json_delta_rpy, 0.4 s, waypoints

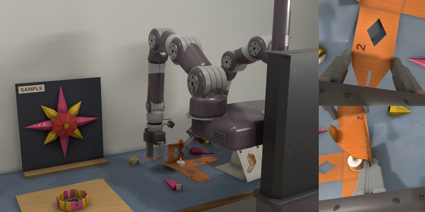R 451 21 54, 1 77 -64, 100 0 2, 1. L 413 188 60, 0 2 -100, -100 0 0, 77. Base. Camera -966 950 655, 85 -48 -23, -50 -87 0

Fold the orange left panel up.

{"right": {"position": {"x": 1.2, "y": 0.0, "z": -1.8}, "rotation": {"roll": -0.4, "pitch": 2.3, "yaw": 0.0}, "grip": 0.04}, "left": {"position": {"x": -0.2, "y": -33.8, "z": 29.8}, "rotation": {"roll": -0.7, "pitch": 0.4, "yaw": 0.1}, "grip": 0.76}, "base": {"forward": -0.2, "left": 0.0, "turn_left": 0.0}}
